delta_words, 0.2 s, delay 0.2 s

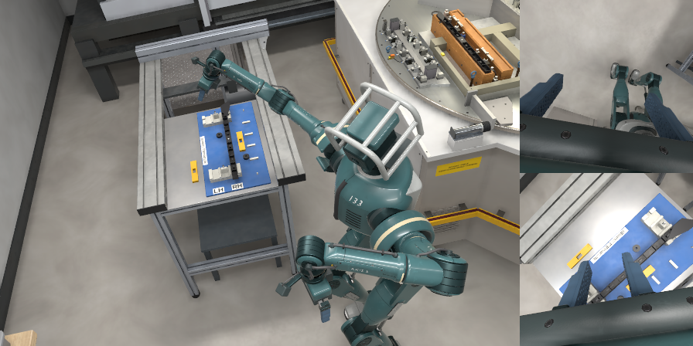R -405 1209 1596, -45 88 17, 38 1 93, 42. L -10 1113 583, 0 100 0, -33 0 94, 110. Base. Camera 1560, -10 73 68, 99 14 0

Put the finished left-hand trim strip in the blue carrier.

R right 0 tipaway 0 L right 0 B492502487
